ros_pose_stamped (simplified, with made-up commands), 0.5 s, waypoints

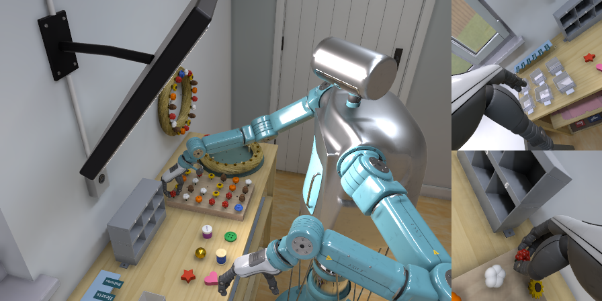R 639 -169 27, 0 0 -100, 96 27 0, 18, tips 15 31 124, 24 63 125, 5 63 125. L 323 441 273, 0 0 -100, -100 0 0, 96, tips 15 12 123, 21 -106 124, 4 -106 125. Base. Camera 333 990 1026, 6 -83 -56, -100 -7 -1
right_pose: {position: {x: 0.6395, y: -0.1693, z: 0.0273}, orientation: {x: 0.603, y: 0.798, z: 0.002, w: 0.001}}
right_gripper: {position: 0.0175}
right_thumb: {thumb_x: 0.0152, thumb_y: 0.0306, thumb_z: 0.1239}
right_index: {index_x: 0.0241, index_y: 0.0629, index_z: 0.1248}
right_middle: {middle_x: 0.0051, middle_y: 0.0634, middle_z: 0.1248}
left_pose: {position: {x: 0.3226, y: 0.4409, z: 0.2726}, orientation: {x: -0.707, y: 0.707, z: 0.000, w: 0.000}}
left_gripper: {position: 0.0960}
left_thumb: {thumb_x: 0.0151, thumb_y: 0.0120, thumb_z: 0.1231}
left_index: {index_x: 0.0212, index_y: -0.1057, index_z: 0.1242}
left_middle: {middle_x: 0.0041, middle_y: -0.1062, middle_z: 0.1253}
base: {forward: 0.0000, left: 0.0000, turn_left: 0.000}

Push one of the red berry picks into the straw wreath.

right_pose: {position: {x: 0.6300, y: -0.2130, z: 0.0966}, orientation: {x: 0.629, y: 0.777, z: 0.002, w: 0.001}}
right_gripper: {position: 0.0023}
right_thumb: {thumb_x: 0.0190, thumb_y: 0.0636, thumb_z: 0.1093}
right_index: {index_x: 0.0215, index_y: 0.0476, index_z: 0.1191}
right_middle: {middle_x: 0.0049, middle_y: 0.0475, middle_z: 0.1178}
left_pose: {position: {x: 0.3228, y: 0.4410, z: 0.2724}, orientation: {x: -0.707, y: 0.707, z: 0.000, w: 0.000}}
base: {forward: 0.0000, left: -0.0001, turn_left: 0.000}
